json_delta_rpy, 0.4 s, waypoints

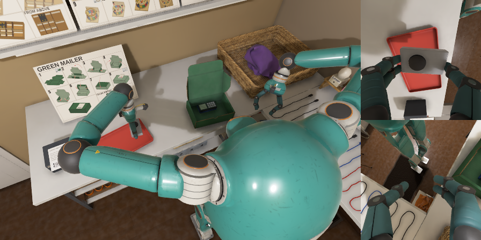R 286 -262 147, -32 37 -87, 81 58 -5, 51, tips 0 -35 146, 12 34 146, -12 33 146. L 440 345 111, -1 1 -100, -100 4 1, 82, tips 0 55 145, 12 -45 147, -12 -45 147. Base. Camera -119 346 936, 52 -22 -83, -37 -93 2

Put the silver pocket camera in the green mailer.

{"right": {"position": {"x": -0.1, "y": -0.1, "z": -0.2}, "rotation": {"roll": 0.1, "pitch": 0.0, "yaw": 0.0}, "thumb": {"thumb_x": 0.0, "thumb_y": -0.1, "thumb_z": 0.0}, "index": {"index_x": 0.0, "index_y": 0.1, "index_z": -0.1}, "middle": {"middle_x": 0.0, "middle_y": 0.0, "middle_z": -0.1}}, "left": {"position": {"x": -11.6, "y": -127.6, "z": -0.9}, "rotation": {"roll": -0.2, "pitch": 0.4, "yaw": -28.5}, "grip": 0.54, "thumb": {"thumb_x": 0.0, "thumb_y": -20.9, "thumb_z": 0.0}, "index": {"index_x": 0.0, "index_y": 16.5, "index_z": -1.2}, "middle": {"middle_x": 0.0, "middle_y": 16.4, "middle_z": -1.1}}}
